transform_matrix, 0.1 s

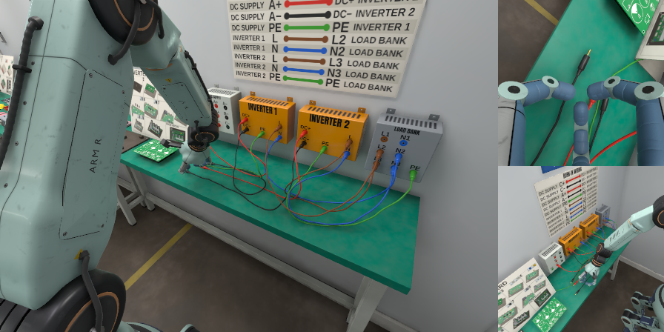R 429 284 64, 17 59 -79, 97 4 23, 16, tips 0 -16 133, 14 8 133, -14 8 132. Camera -2 -275 519, 66 47 -58, 55 -84 -6
matrix: -0.172 0.971 0.165 0.429 0.805 0.042 0.592 0.284 0.568 0.235 -0.789 0.064; gripper: 0.016; thumb: 0.000 -0.016 0.133; index: 0.014 0.008 0.133; middle: -0.014 0.008 0.132

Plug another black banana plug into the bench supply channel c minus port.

matrix: -0.363 0.932 -0.016 0.438 0.730 0.295 0.617 0.279 0.579 0.212 -0.787 0.043; index: 0.014 0.008 0.132
